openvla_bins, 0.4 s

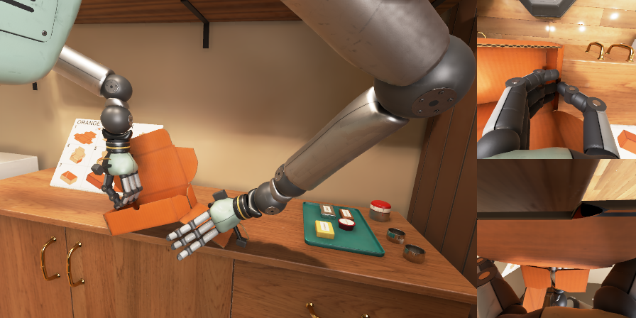R -124 174 656, -85 36 38, -29 27 -92, 126, tips 0 -102 125, 23 112 119, 0 101 129, -23 101 130. L -335 123 700, -5 98 20, -97 -9 21, 0, tips 0 9 142, 23 -5 141, 0 -5 140, -23 -10 144. Base. Camera 354, 6 -98 -21

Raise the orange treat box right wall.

131 126 130 116 123 118 255 128 128 128 128 123 132 128 128 128 128 128 128 130 110 124 128 128 128 7 128 129 129 128 128 129 128 128 129 128 128 128 128 128 128
